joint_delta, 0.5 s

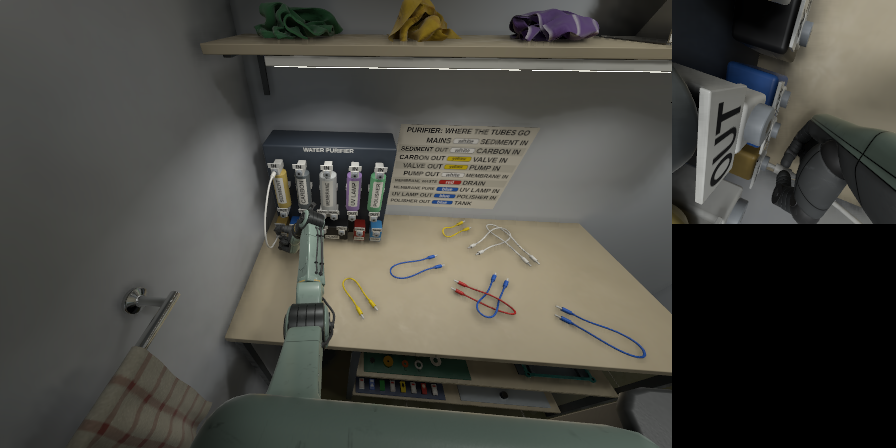R joints 83 44 55 34 -79 115, 330 -739 63, 91 -34 -24, -24 4 -97, 0, tips 22 42 129, 25 66 132, 8 54 75, -14 51 67. Torso joints 572. Base. Head -86 43. Camera 37 -82 758, 5 -73 -68, -100 -7 0

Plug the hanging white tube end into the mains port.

R502544417505532478500t504528481i506473479m500500500r500499500 B500500500 E500500
